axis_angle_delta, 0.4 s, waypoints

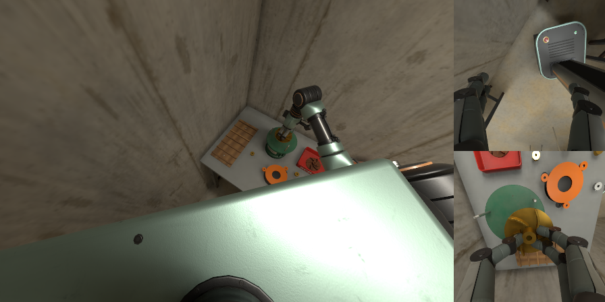R 442 -385 231, 0 0 -100, -61 79 0, 13, tips 0 -16 143, 12 19 145, -12 9 145. L 70 274 54, 0 0 -100, -27 -96 0, 126, tips 0 75 146, 12 -74 147, -12 -74 147. Base. Camera 111 -16 867, 42 -10 -90, -23 -97 0

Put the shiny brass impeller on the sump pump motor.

right position: 2.2 -3.7 -2.1; rotation: -0.76 -0.65 0.02 0.4; gripper: 0.0; thumb: 0.0 3.4 -2.2; index: 0.0 -3.3 -1.7; middle: 0.0 -3.0 -1.8
left position: 0.0 0.1 0.0; thumb: 0.0 0.0 0.0; index: 0.0 0.0 0.0; middle: 0.0 0.0 0.0
base: 0.0 0.0 0.0
